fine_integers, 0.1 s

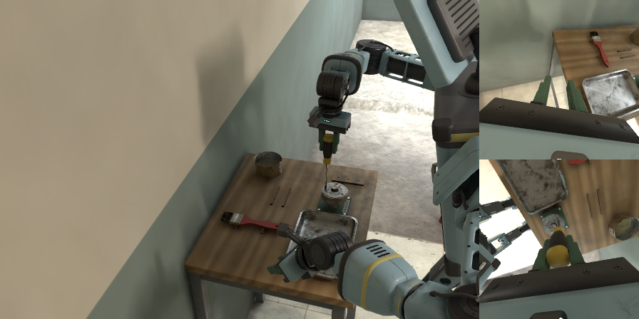R 402 -75 234, 0 0 -100, 99 -17 0, 29. L 438 367 178, 64 -30 -71, -42 -91 1, 31. Base. Camera 209 1133 1053, 30 -76 -57, -94 -33 -7
40179,-7452,23450,23984,20289,46,2894,43773,36729,17843,26921,-5840,11113,3121,0,0,0

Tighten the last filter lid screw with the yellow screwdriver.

40418,-7500,23519,18001,25759,45,84,43753,36733,17898,26915,-5841,11131,3121,6,-3,-1
